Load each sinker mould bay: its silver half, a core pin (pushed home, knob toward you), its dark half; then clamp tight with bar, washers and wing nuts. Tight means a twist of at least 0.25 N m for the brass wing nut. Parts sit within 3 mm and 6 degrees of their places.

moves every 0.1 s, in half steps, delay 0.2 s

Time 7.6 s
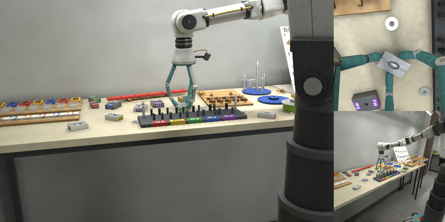C516 R511582561500600500451499413036t500477699i522512699m478512699e601492548

hold
Ri485492496m515493496
Ri485493496
Ri485494496
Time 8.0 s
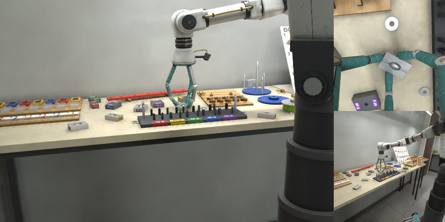C516 R511582561500600500451499413031t500481698i521510699m479511699e601492548

Rt500506498
hold
R501492498
R501474498i484495495m516495495
R502450494500496500500
R503428478500484500500
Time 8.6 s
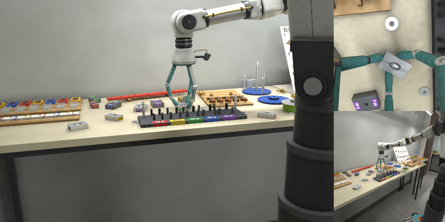C516 R512582561500600500451499413031t500481698i521510699m479511699e601491548

R503422454500468500500
R507438423500446500500
R509460398500426500500i483496496
R510480385500416500500
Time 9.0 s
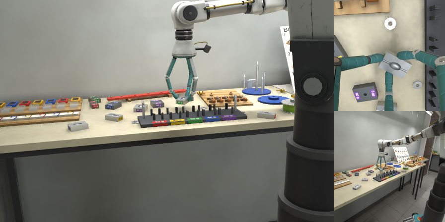C516 R512572558499600500459499409031t500481698i521511699m479511699e603488549

R511492383500416500500
R511508402498430499500t500505499i483495495m517496495e503500499
R507518426498448499500
R504518457498468499500
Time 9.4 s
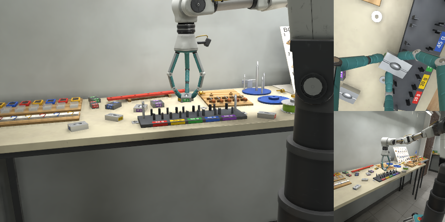C516 R513569542499600500500500400031t500482698i521512699m479511699e604488549

Rt500504499m516496496
hold
hold
R501498496m518495494
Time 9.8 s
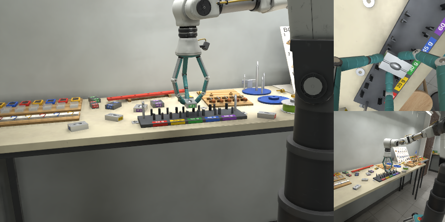C516 R514572535500600499518499402031t500482698i521512699m479512699e604488549

hold
Rm517495495
R500502500494500498500i483496495m516496496
R499506502488500497500t500503500
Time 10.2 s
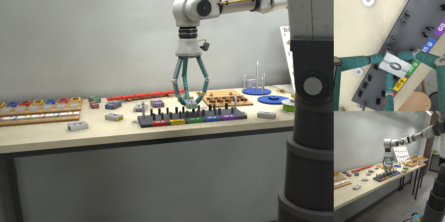C516 R514572534500600499519499402031t500482698i521512699m480512699e604488549

R499508502m517496495
Ri482495494
R501504498m518496495
R502504497i483496495m517496495
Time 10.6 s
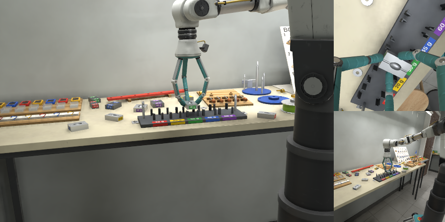C516 R514573535501600494519494402032t500481699i521512699m479512699e603488549

R502506497
R499506497
R499504497
R499502497t500503499
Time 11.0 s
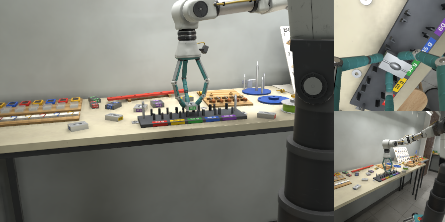C516 R514575535502600493519493402032t500481699i521512699m479512699e603489549

Rm518496495
Ri483496495
Rm517497495
Rt500502499
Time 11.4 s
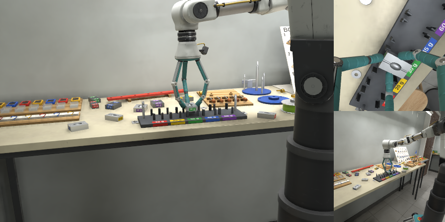C516 R514575535502600493519493402033t500481698i522512699m479512699e603489549

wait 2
Rt500501500i487497497m513498497
Ri495499499m504499499
R501496498t500499500i501500500m499500500
R501492498t500499500i501501500m499501500
R501482498t500498500i501501500m499501500
R502472494t500497500i502501500m499501500
R502472482508500503500m499501500
R505480470514502504500t500498500i500501500m499501500
R504488472t500496501i499500500
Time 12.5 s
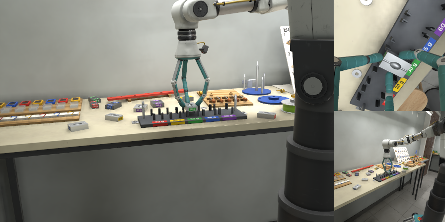C516 R514573535502600493519493402038t500478698i524513699m477513699e604488549

Rt500496501
R501496491504500501500
Rt500498500
Ri501500500
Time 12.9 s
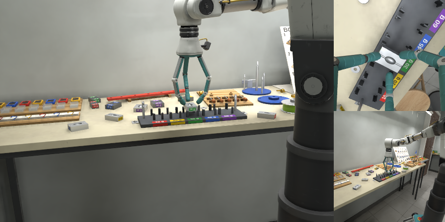C516 R515571532500600499518499402041t500474699i524514699m476514699e604488549

hold
Rt500502500i498499500m502499500
Rt500508500i493496500m507496500
R499496497t500500501i499500500m501499500
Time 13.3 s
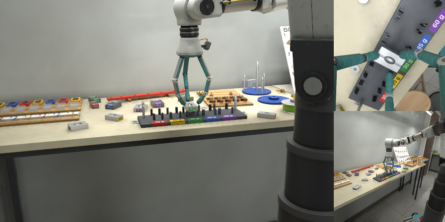C516 R515571532500600500518500402042t500473699i524513699m476514699e604489549

R499498497t500512497i484491495m516491495
Rt500502500i498499500m501499500
R499502497t500503500i498499501m502499501
hold
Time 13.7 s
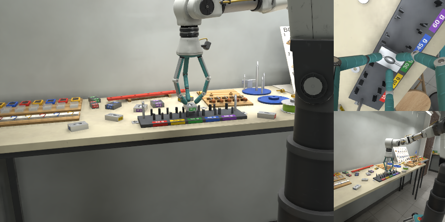C516 R515571532500600500518500402018t500483698i512507697m488507697e604489549

R502504497t500518494i477487491m523486491
R502506497t500501501i499499501m501499501
R502512497t500504499i494496498m506496498
R501516498t500493503i509506504m491506504
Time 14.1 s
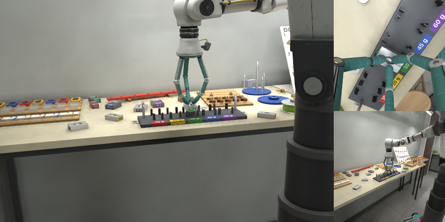C516 R515572531500600500518500402001t500491696i505502696m494502696e604489549

R499522497t500496502i506504502m494504502
R501526496t500495503i508505503m492505503
R502530494t500496502i508505503m491506504
R502530494t500497501i508506503m492505503
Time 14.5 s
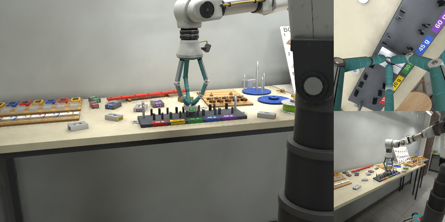C516 R514574532499600500518500402012t500484699i509505697m490505698e604490548

R502526497i508506503
Ri509506504m494504502
R503514495i508506504
hold
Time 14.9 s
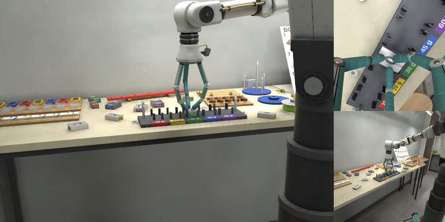C516 R514576532499600500518501402020t500484700i514508699m486509699e604491548

hold
R503488495t500491500i512507502m490505501
R498464499t500484500i519511502m484509501
R473448516500504500500t500478500i525515501m479512501
R442440538500510500500t500489500i513507499m491505500
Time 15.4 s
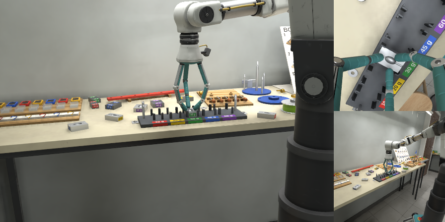C516 R515576532500600500518500402041t500474700i524514701m476514700e604491548

R407452559500516500500t500498500i500500499m499500499
R383468577500520500500i494496499m504498499
R371482585500522500500i494497499e383496493
R366490589500522500500
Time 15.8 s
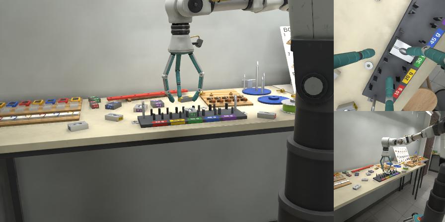C516 R503568539500600500512500401061t500464700i533519700m469518700e594489549

R368500589502522501500i499499500
R373506585502520501500
R391508572502518501500
R415506557502514501500
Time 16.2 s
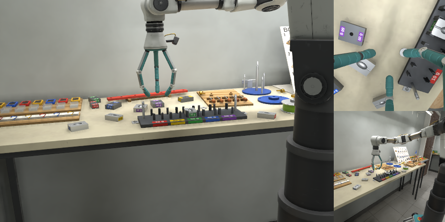C516 R483568553500600499500499400058t500465700i531518699m470518700e574489546

R448504536
R475500517
hold
hold
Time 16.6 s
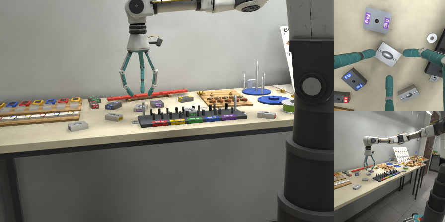C516 R472569561500600499494499400058t500465700i531517700m470518700e562489542

hold
hold
R501516498502506501500
R501534498502512501500
R501550498502512501500
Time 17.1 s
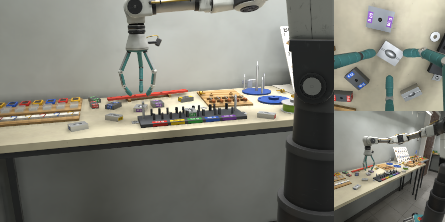C516 R472569561500600500494500400058t500465700i531518700m470518700e562489542

R499556497500510500500
R499554497501506498500
R499548497
R501534496
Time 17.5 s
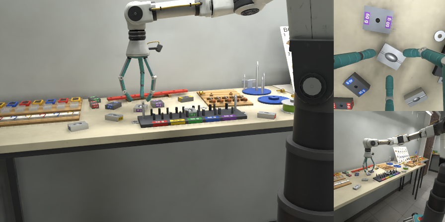C516 R472577561500600500488500401058t500465700i531518700m470518700e561493540

hold
hold
hold
hold
